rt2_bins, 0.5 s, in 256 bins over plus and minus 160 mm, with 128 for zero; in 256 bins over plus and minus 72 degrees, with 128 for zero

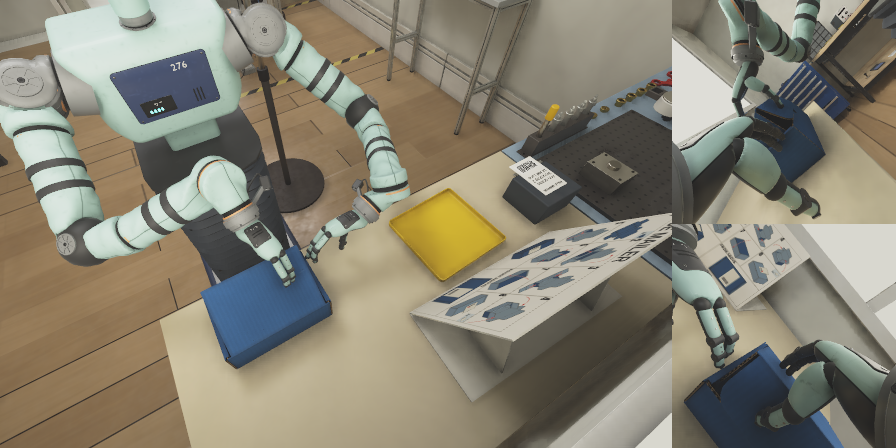R 531 41 899, 14 2 -99, 98 17 14, 59, tips 12 2 104, 18 74 106, 4 73 105. L 512 151 842, 7 -46 -88, -12 88 -47, 77, tips 13 10 103, 18 -85 105, 3 -74 107. Base. Camera 859 9 1463, -52 26 -81, 49 87 -4

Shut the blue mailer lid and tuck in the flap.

0 127 128 125 128 128 128 118 128 131 128 127 128 128 128 128 128 128 128 127 129 128 128 0 128 128 128 128 124 127 128 111 126 128 128 128
